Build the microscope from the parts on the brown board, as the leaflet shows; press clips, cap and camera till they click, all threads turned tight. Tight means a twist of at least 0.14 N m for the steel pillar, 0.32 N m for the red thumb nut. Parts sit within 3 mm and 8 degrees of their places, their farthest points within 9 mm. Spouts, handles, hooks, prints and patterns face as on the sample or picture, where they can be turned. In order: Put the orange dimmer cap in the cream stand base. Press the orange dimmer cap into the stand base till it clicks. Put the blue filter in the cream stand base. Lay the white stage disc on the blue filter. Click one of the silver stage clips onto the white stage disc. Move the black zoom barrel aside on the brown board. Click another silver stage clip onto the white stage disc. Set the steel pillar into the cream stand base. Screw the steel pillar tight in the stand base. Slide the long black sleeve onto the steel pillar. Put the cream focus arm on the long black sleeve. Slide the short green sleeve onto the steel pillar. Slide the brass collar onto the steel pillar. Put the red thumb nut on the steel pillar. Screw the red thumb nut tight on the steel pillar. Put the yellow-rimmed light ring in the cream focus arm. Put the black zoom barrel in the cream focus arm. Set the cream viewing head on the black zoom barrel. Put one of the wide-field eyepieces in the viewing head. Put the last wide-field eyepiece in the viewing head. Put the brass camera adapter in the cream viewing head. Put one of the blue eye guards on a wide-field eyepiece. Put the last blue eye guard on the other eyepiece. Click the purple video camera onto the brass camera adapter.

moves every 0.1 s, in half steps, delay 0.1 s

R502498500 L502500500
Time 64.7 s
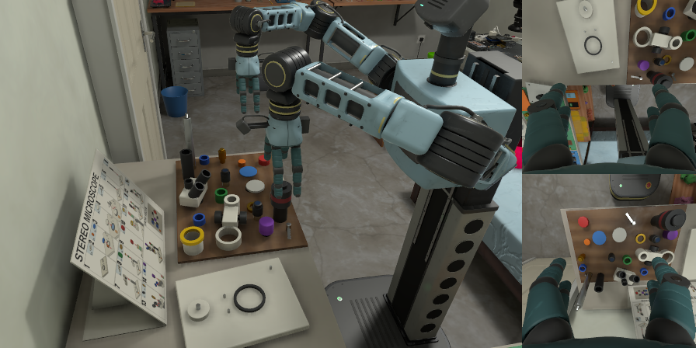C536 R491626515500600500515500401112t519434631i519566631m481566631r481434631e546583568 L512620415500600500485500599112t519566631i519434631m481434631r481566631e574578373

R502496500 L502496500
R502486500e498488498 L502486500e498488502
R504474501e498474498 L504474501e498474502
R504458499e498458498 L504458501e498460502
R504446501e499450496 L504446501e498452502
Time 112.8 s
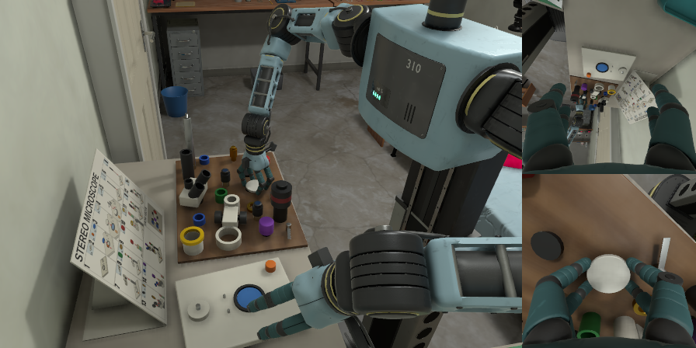C536 R497697504500600500572500431045t519469630i519530631m481531631r481469631e520581544 L516618335475584548411500454112t519566631i519434631m481434631r481566631e606564309

R501468496500498500500
R499438491500496500500
R497412480500492500500
R488398457500486500500
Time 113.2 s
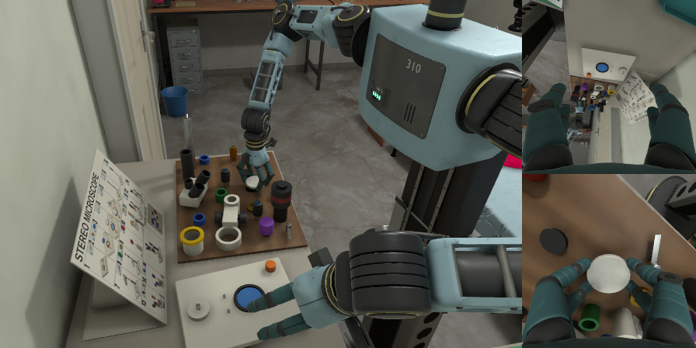C536 R497689503500600500573500432045t519469630i519530631m481531631r481469631e524577547 L516618335475584548411500454112t519566631i519434631m481434631r481566631e606564309

R481396431500482500500
R471418401500478500500
R466444380500476500500
R462474366500476500500
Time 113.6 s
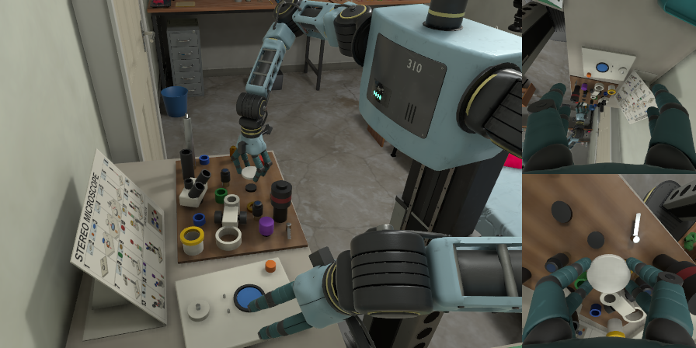C536 R493674489500600500581500441045t519469630i519530631m481531631r481469631e521576545 L516618335475584548411500454112t519566631i519434631m481434631r481566631e606564309

R463494360500476500500
R468508358498478499500e402534397
R476514359497478501500
R483514357497478501500
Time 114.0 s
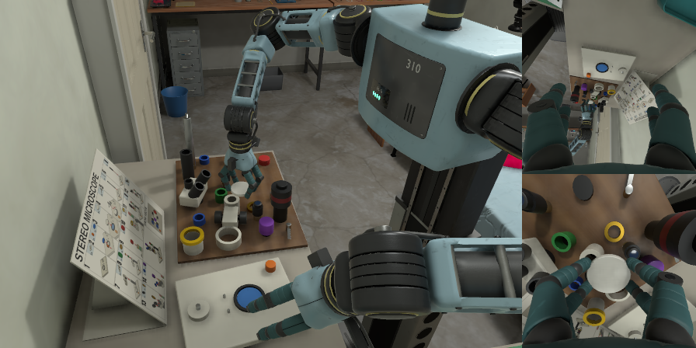C536 R486675465501600501588500452045t519470630i519530631m481531631r481469631e504582529 L515618335475584548411500454112t519566631i519434631m481434631r481566631e606563309

R491516358499476502500
R500516357499476502500
R509516356497478501500e459532369
R517516357497478501500
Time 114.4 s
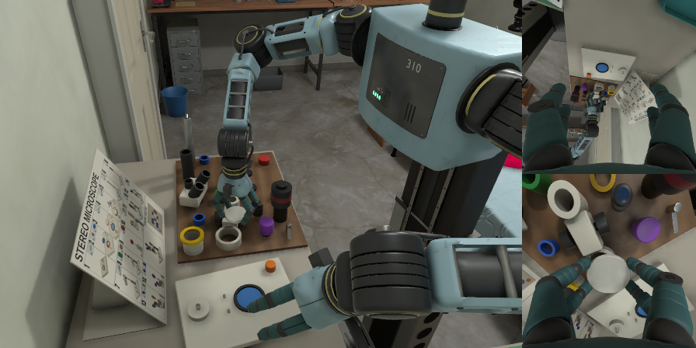C536 R485677440500600501594500465045t519470630i519530631m481531631r481469631e495589508 L516618335475584548411500454112t519566631i519434631m481434631r481566631e606564309

R525516360497478501500
R531518360497476501500
R536520364497476501500
R536524368497478501500
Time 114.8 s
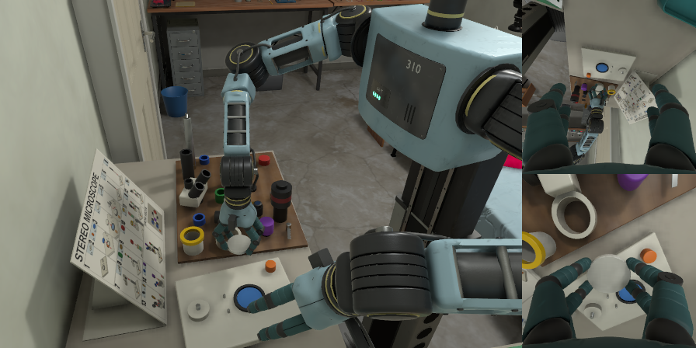C536 R490681416500600500597500478045t519470630i519530631m481531631r481469631e493594486 L516618335475584548411500454112t519566631i519434631m481434631r481566631e606564309

R534530380499480502500
R527534404499484502500
R520536430497488501500
R513534460497492501500
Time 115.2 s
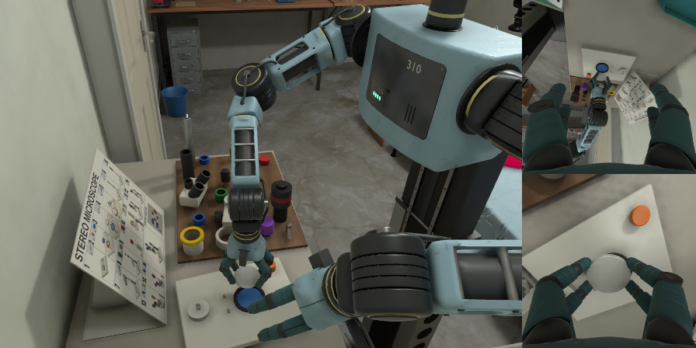C536 R495686398500600501599500488045t519470630i519530631m481531631r481469631e499599467 L516618335475584548411500454112t519566631i519434631m481434631r481566631e606564309

R508530479
R503520493
hold
R501504503
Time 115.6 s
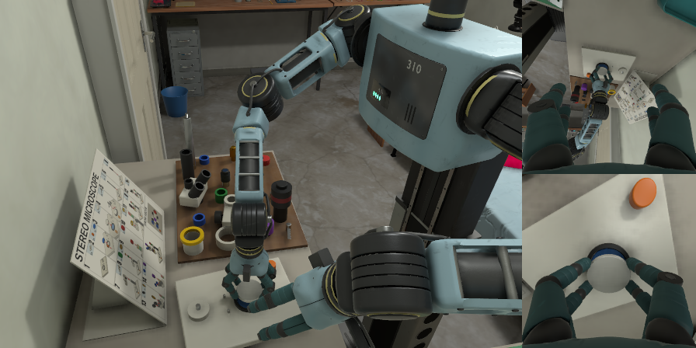C536 R495690395500600500599500490045t519470630i519530631m481531631r481469631e501601464 L516618335475584548411500454112t519566631i519434631m481434631r481566631e606564309

hold
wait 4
R500498504
hold
hold
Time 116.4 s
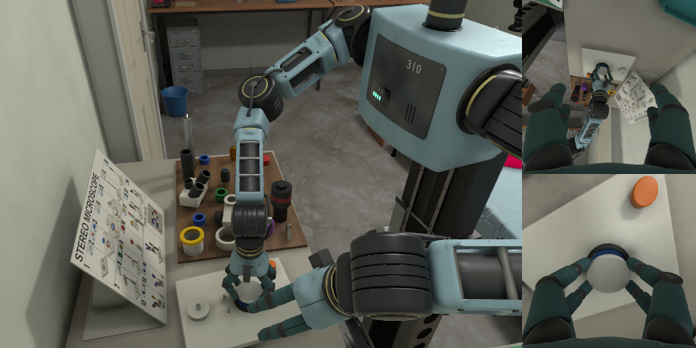C536 R495690395500600500599500490045t519470630i519530631m481531631r481469631e501601464 L516618335475584549411500454112t519566631i519434631m481434631r481566631e606564309

hold
R500500504
R500504504501500498500
R500508504
R500510504503500499500
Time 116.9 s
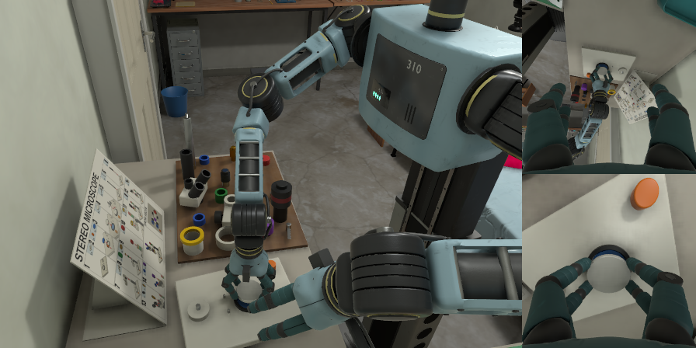C536 R495691395500600500599500490045t519470630i519530631m481531631r481469631e501602464 L516618335475584549411500454112t519566631i519434631m481434631r481566631e606564309

R500510504t499510499i501484496m501483496r501516497
R501510503
R501510503
R501510503i501484496m501484496r501516497
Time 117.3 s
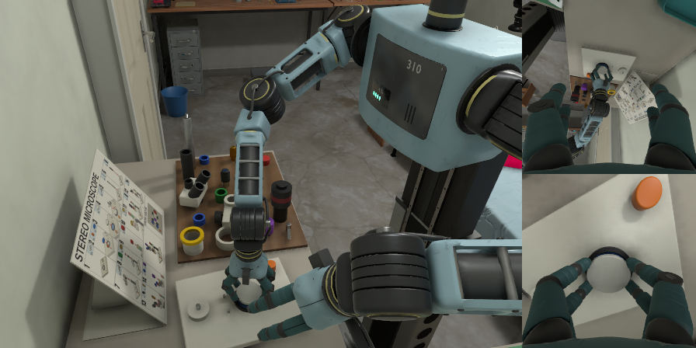C536 R495693396501600501599500490045t519469631i519530631m481531631r481469631e502603463 L516618335475584549411500454112t519566631i519434631m481434631r481566631e606564309

R501510503
R501510503
R501498503
hold
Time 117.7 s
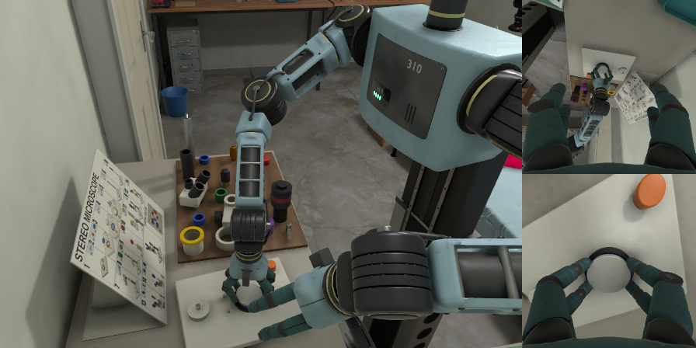C536 R495694395500600501599500490045t519469631i519530631m481531631r481469631e503603462 L516618335475584548411500454112t519566631i519434631m481434631r481566631e606564309

hold
hold
hold
hold
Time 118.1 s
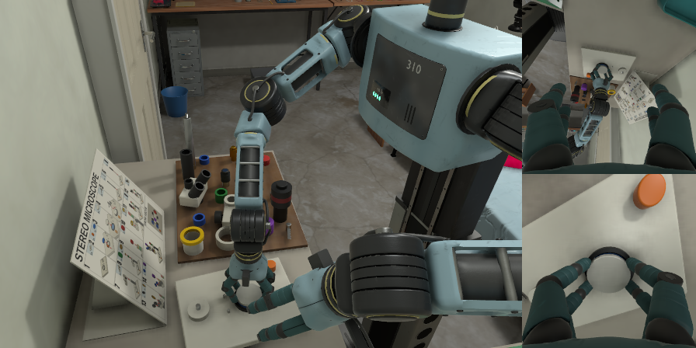C536 R495694395500600501599500490045t519469631i519530631m481531631r481469631e503603462 L516618335475584549411500454112t519566631i519434631m481434631r481566631e606564309

Rt500509498i501488497m501487497r501513497
R501496503t500503499i500495499m500495499r500505499
R501496503t500499500i500501500m500501500r500499500
R501494503t500497500i500503500m500503500r500497500
R501484503t500495500i500504500m500504500r500495500
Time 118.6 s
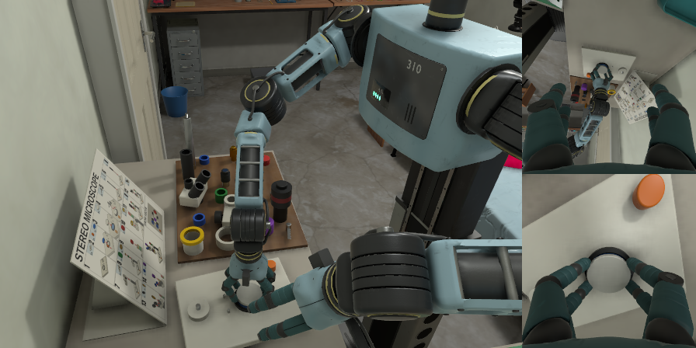C536 R495693395500600501599500490048t519468631i519532631m481532631r481467631e503603463 L516618335475584549411500454112t519566631i519434631m481434631r481566631e606564309

R501474503
R501468503i500503500r500498500
R501470503
R501480503i500502500
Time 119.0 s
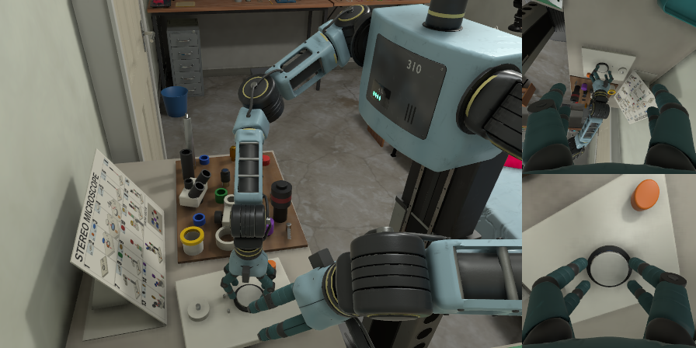C536 R495689395500600501599500490056t519464631i519535631m481535631r481464631e501601464 L516618335475584549411500454112t519566631i519434631m481434631r481566631e606564309

R501488503
Rm500501500
hold
hold
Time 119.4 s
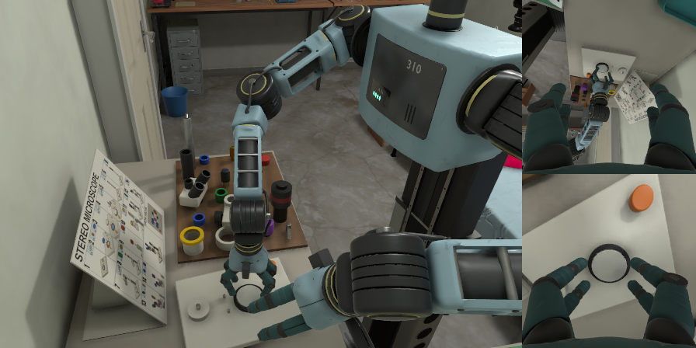C536 R495688396500600501599500490057t519463631i519536631m481536631r481464631e500600464 L516618335475584549411500454112t519566631i519434631m481434631r481566631e606564309

R501476503498500499500t500506500i500494500m500494500r500506500
R501450503t500512500i500488500m500488500r500512500
R501414503496500500500t500512500i500488500r500512500
R500390504496502500500t500511500i500488500m500488500r500512500
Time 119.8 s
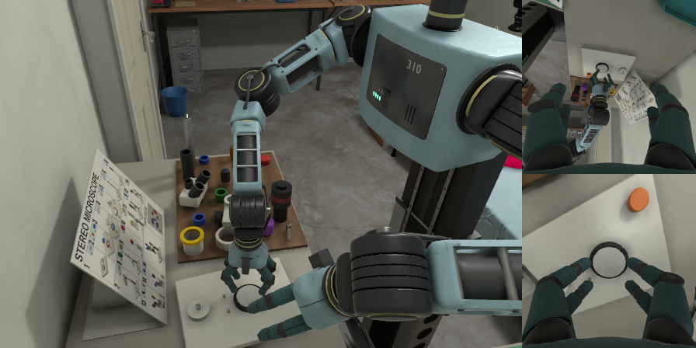C536 R495681395500600500599500489039t519473631i519528631m481527631r481472631e498597467 L516618335475584549411500454112t519566631i519434631m481434631r481566631e606564309

R502372505493502502500t500508498i500488497m500488497r500512497
R504366508494502500500t500503500i500496500m500497500r500504500
R505372526494502500500t500508498i500488497m500488497r500513497
R509388550494502500500t500519493i500473488m500473488r500527488
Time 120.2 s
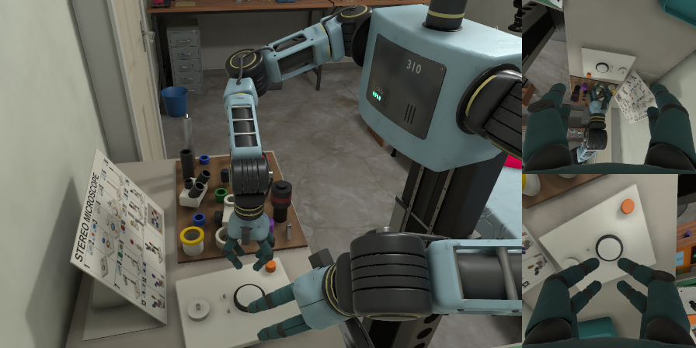C536 R495659397499600496599500488021t519481630i519518630m481518630r481482630e492587474 L516618335475584549411500454112t519566631i519434631m481434631r481566631e606564309

R515424585494502500500t500504500i500494499m500494499r500506499
R519464614494502500500t500493503i500510504m500509504r500490504
R521496632494502500500i500516506r500486505
R523512639494502500500m500510503
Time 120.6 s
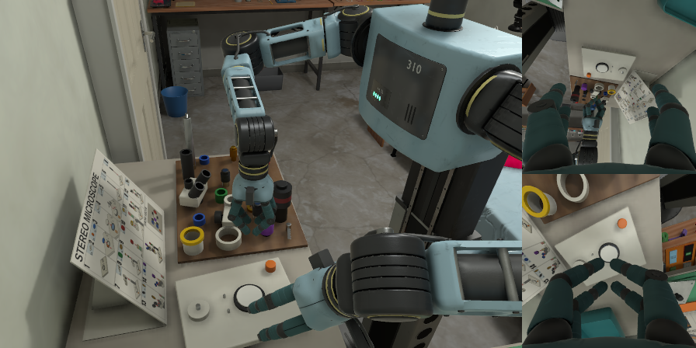C536 R498650412498600491599500487017t519482631i519515630m481515630r481485630e490583493 L516618335475584549411500454112t519566631i519434631m481434631r481566631e606564309

R525518639494502500500e529490641
R525518638494502500500
R525518638494502500500
R525520639494502500500
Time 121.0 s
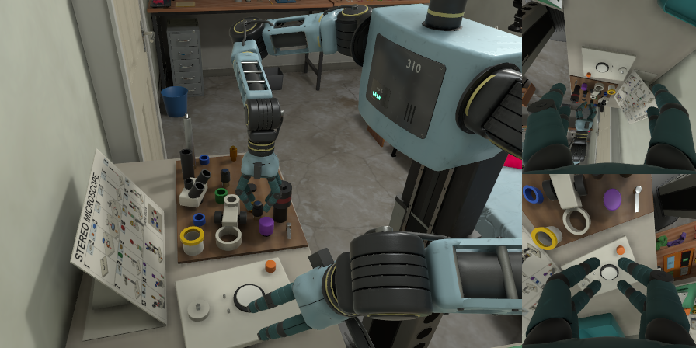C536 R501653435498599487599501486024t519480631i519520631m481520631r481481631e496581517 L516618335475584549411500454112t519566631i519434631m481434631r481566631e606564309

R525520639494502500500
R525520639494502500500
R524518637496502500500
R524518637496502500500
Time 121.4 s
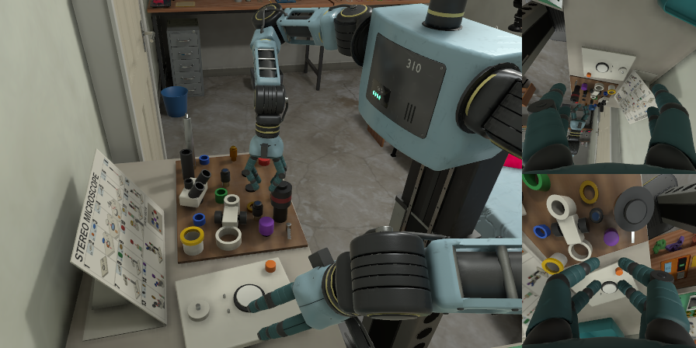C536 R505656458497598482599500485024t519480631i519520631m481520631r481481631e514577540 L516618335475584549411500454112t519566631i519434631m481434631r481566631e606564309

R524520635496502500500
R523528632494502500500
R521550617494502500500e605462544
R517574598493502502500e562480523
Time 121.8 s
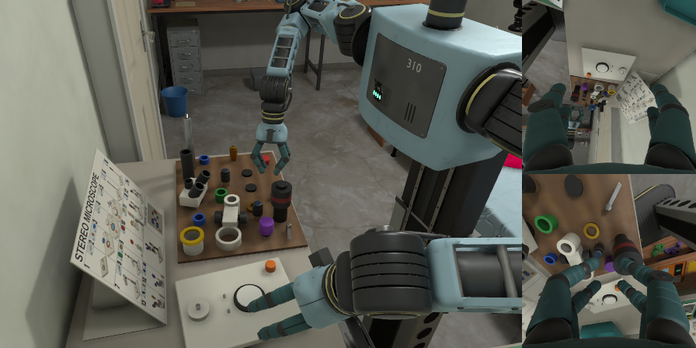C536 R508661480497598478599500484024t519480631i519520631m481520631r481480631e536569553 L516618335475584549411500454112t519566631i519434631m481434631r481566631e606564309

R512596564495502502500e510502502
R508602537496502500500
R505592515496502500500
R504572506
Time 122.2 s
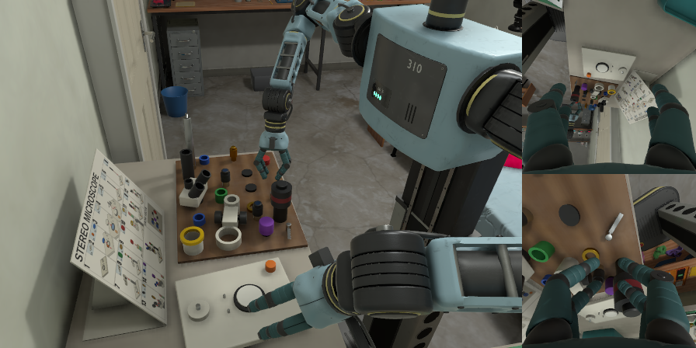C536 R510678488496597475598499483024t519480631i519520631m481520631r481480631e535571552 L516618335475584548411500454112t519566631i519434631m481434631r481566631e606564309

R504552501
R504536501
R502522501
hold
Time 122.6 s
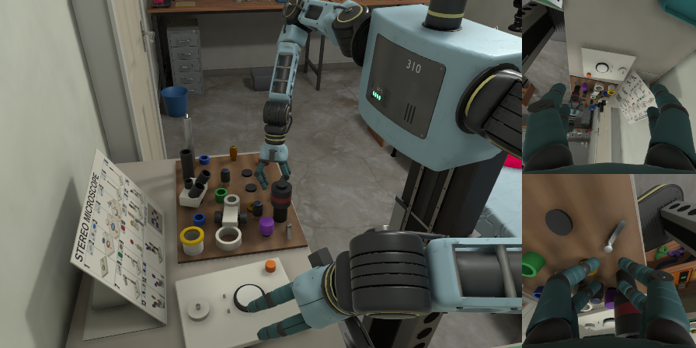C536 R510685488496597474598499482024t519480631i519520631m481520631r481480631e530575550 L516618335475584548411500454112t519566631i519434631m481434631r481566631e606564309

hold
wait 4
R503498499
hold
hold
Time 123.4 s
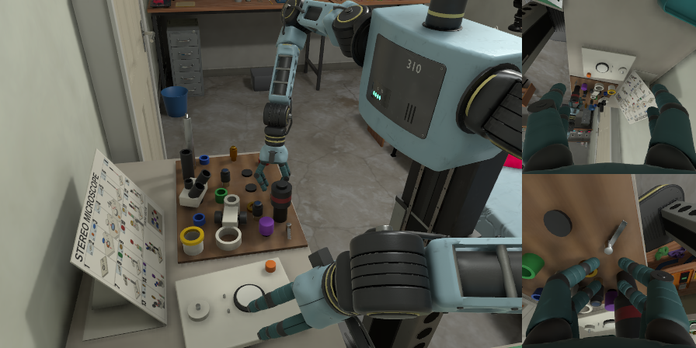C536 R510685488496597474598500482024t519480631i519520631m481520631r481480631e529575550 L516618335475584548411500454112t519566631i519434631m481434631r481566631e606564309

hold
R502522501
R502542501499502502500
R502550501
R500544500
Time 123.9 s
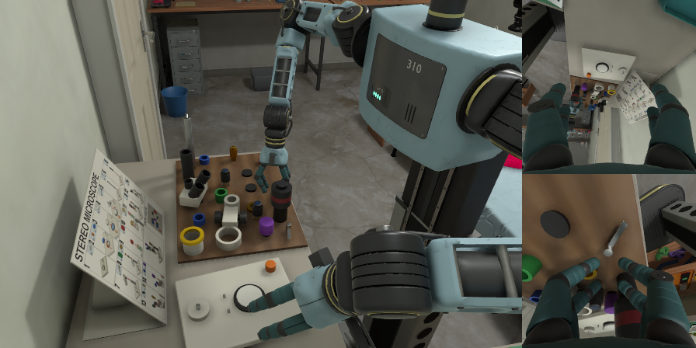C536 R510690488495597474598500482024t519480631i519520631m481520631r481480631e526578548 L516618335475584548411500454112t519566631i519434631m481434631r481566631e606564309

R502528501
hold
hold
hold
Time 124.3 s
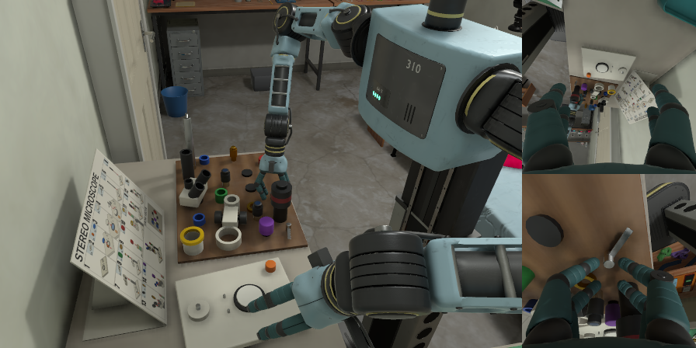C536 R510694488495596474598500481024t519480631i519520631m481520631r481480631e524580547 L516618335475584548411500454112t519566631i519434631m481434631r481566631e606564309

hold
hold
Rt500505500i500495500m500490500r500505500
R502502501
Rt500505500i500495500m500495500r500505500
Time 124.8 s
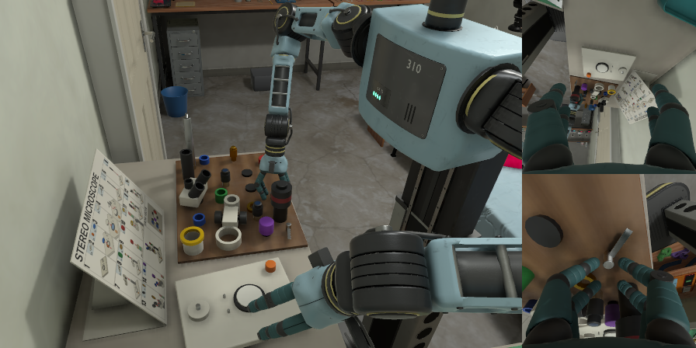C536 R510694488495596474598500481020t519482631i519518631m481516631r481482631e524580547 L516618335475584548411500454112t519566631i519434631m481434631r481566631e606564309

Rt500505500i500495500m500496500r500505500
Rt500505500i500495500r500505500
Rt500506498i500491497m500491497r500508497
Rt500517491i500473485m500475485r500525486
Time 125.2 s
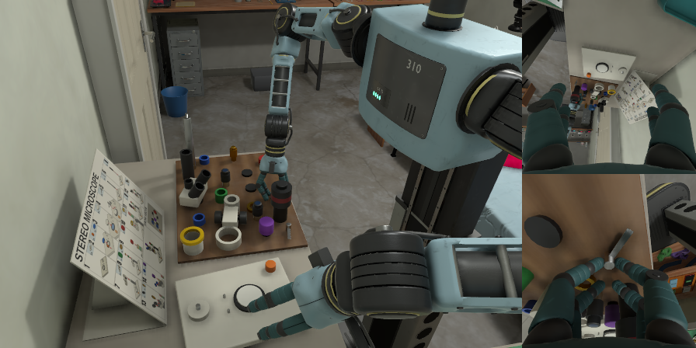C536 R510695488495596474598500481011t519487632i519514632m481511631r481488631e524580546 L516618335475584548411500454112t519566631i519434631m481434631r481566631e606564309

Rt500526483i500461472m500464473r500535474
Rt500523486i500465476m500472479r500528480
Rt499523487i500463475m500471479r500529480
R502492501t499528483i500457466m500466471r500535472
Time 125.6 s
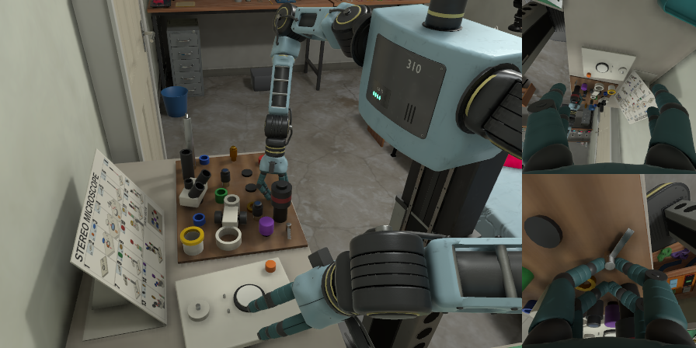C536 R510695488495596474598500481008t519489629i519513631m481504628r481494628e524580546 L516618335475584548411500454112t519566631i519434631m481434631r481566631e606564309

R502480501t500529482i500456464m500465469r500536470
R502456501
R502430501500502500500
R497404497500506500500
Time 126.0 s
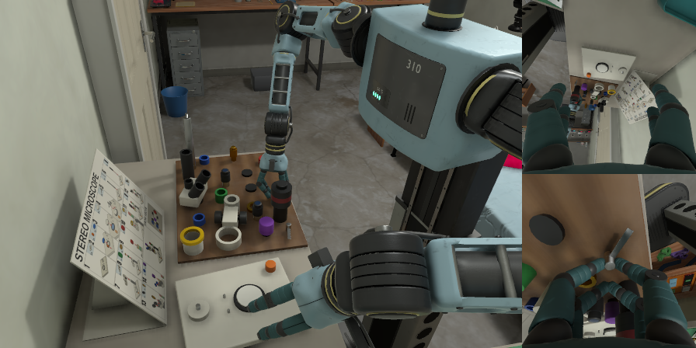C536 R510690488495596474598500481007t519489629i519513631m481504628r481494628e528576549 L516618335475584548411500454112t519566631i519434631m481434631r481566631e606564309

R488384491500510500500
R468390477501512498500
R440416456501514498500
R412452439501514498500
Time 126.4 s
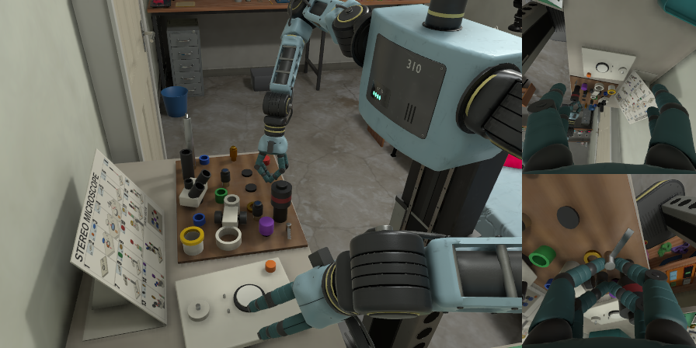C536 R507672486494597475597500476007t519490629i519513631m481504628r481495628e535570552 L516618335475584548411500454112t519566631i519434631m481434631r481566631e606564309

R392482428500514500500
R385500425500514500500
R384506422499516502500
R389508420499516502500e404536426
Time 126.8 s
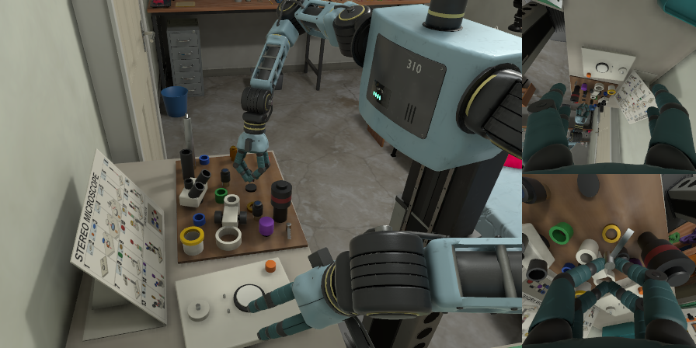C536 R489669474493597476595499468007t519490629i519513631m481504628r481494628e520577545 L515618335475584548411500454112t519566631i519434631m481434631r481566631e606564309

R392508417499516502500e409530419
R399510411501516503500e412528410
R407512401501516503500
R422512390501514503500
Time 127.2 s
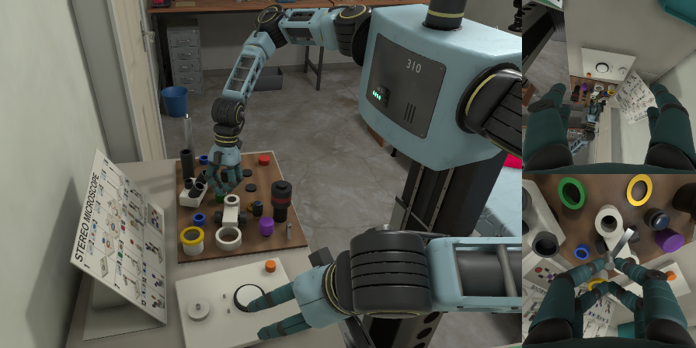C536 R470671460491597477591499459007t519490629i519513631m481504628r481494628e505582530 L516618335475584548411500453112t519566631i519434631m481434631r481566631e606564309

R440514380499514502500
R463514371499516502500t499528483i500456463
R486514367499516502500
R508512364499516502500e468528386
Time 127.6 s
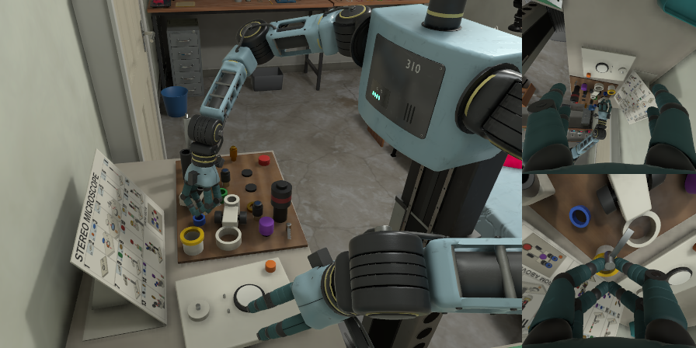C536 R460674440489597478588499452007t519489629i519513631m481504628r481494628e496588512 L516618335475584548411500454112t519566631i519434631m481434631r481566631e606564309

R526512367499516502500e476522387
R543512369499514502500
R554510373499514502500
R560510375499514502500
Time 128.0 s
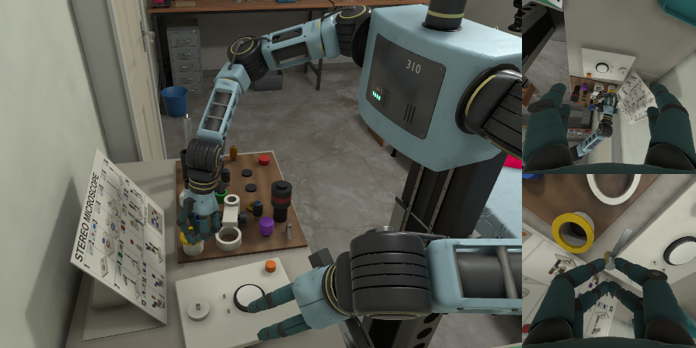C536 R464676417487597480583500444007t518489629i519513631m481504628r481494628e493592493 L516618335475584548411500454112t519566631i519434631m481434631r481566631e606564309

R561510376497516501500
R560512379497514501500
R560518386497514501500
R551524404499512502500
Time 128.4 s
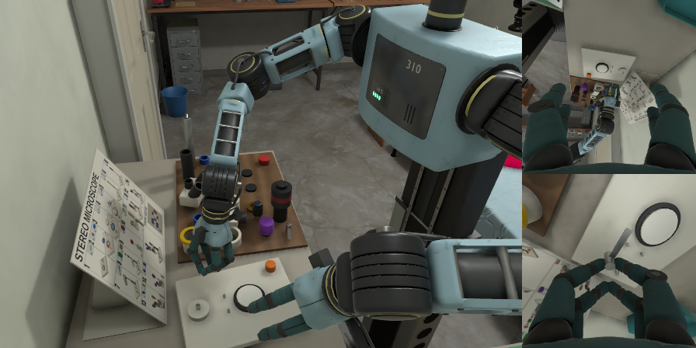C536 R474678396485597481578500437007t518489629i519513631m481504628r481495628e496597474 L516618335475584548411500454112t519566631i519434631m481434631r481566631e606564309

R539534429499510502500
R524536458
R511536481
R505526493t501528483i499456462
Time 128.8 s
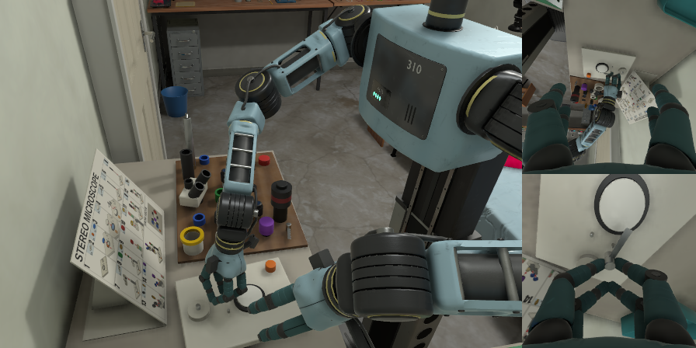C536 R480684383483597482574500433007t518489629i519513631m481504628r481495628e501601463 L516618335475584549411500454112t519566631i519434631m481434631r481566631e606564309

hold
hold
hold
hold
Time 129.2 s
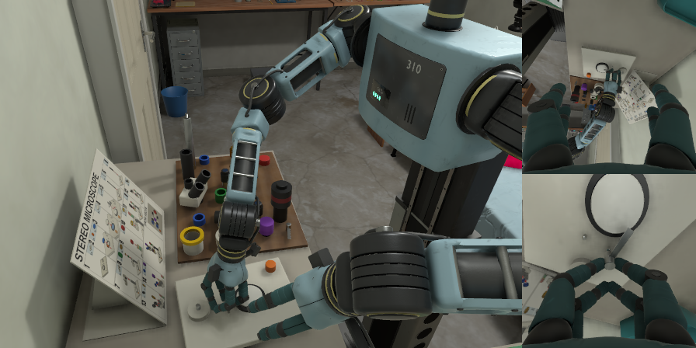C536 R480687383483597482574500433007t519489629i519513631m481504628r481495628e502602462 L516618335475584549411500454112t519566631i519434631m481434631r481566631e606564309

hold
hold
hold
R500498504
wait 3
R501500503498502499500
R501504503494502498500
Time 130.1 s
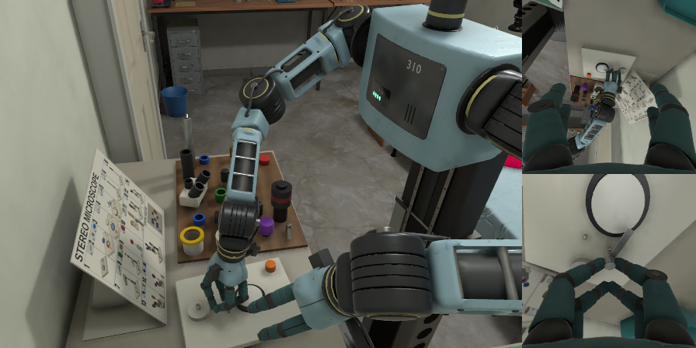C536 R480686383483597481574500433007t519489629i519513631m481504628r481495628e502602462 L516618335475584549411500454112t519566631i519434631m481434631r481566631e606564309

R500508504493502495500
R500510506491500495500
R500512504491500495500
R500512504
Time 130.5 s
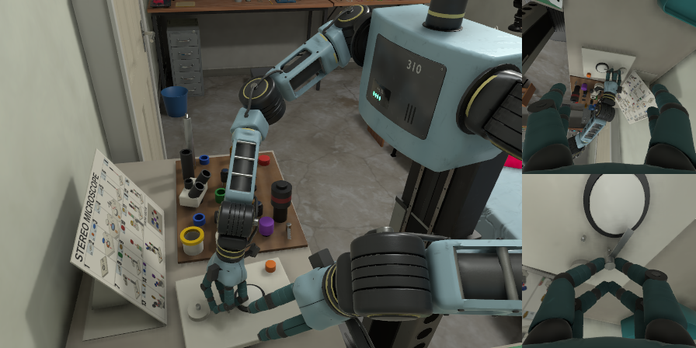C536 R480688383485596478574496432007t519489629i519513631m481504628r481495628e502603464 L516618335475584549411500454112t519566631i519434631m481434631r481566631e606564309

R501512503
R501512503t499527484i500456461
R501512503
R501512503
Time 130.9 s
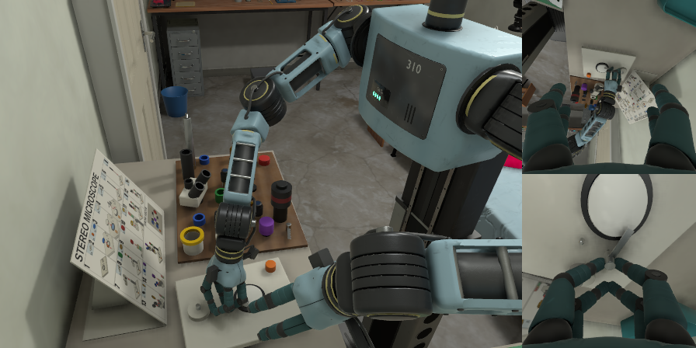C536 R480690383486596476574494433007t519489630i519513630m481504628r481495628e503604464 L516618335475584549411500454112t519566631i519434631m481434631r481566631e606564309

R501512503
R501512503
R501512503
R500514504
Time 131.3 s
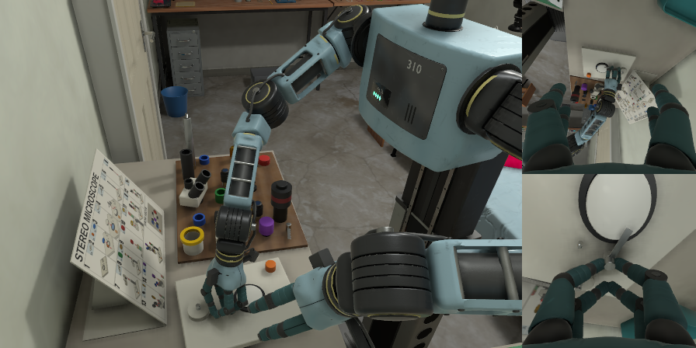C536 R480692383486596476574494433007t518489630i519512630m481504628r481495628e504605463 L516618335475584549411500454112t519566631i519434631m481434631r481566631e606564309

R500514504
R499500502
hold
R499500502
